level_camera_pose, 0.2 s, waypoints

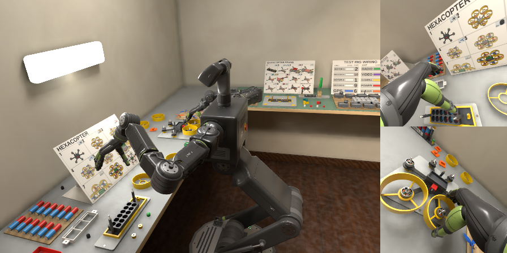R -22 726 1746, -3 100 1, -93 -3 36, 93, tips 14 -6 124, 20 103 124, 3 100 126, -12 98 122, -28 98 106. L -370 581 1005, 0 100 1, 100 0 -1, 96, tips 15 12 123, 21 -106 124, 4 -106 125, -13 -107 122, -28 -104 102. Base. Camera 1590, -3 39 92, 100 8 0
R494681686497600501407497536093t500500500i500500500m500500500r500500500l500500500 L408645501500600501600500499096t500500500i500500500m500500500r500500500l500500500 B500500500

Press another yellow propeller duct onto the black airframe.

R495685686499600499407499535077t502533501i500489502m500490499l500501499 L407645502500600500600500499096
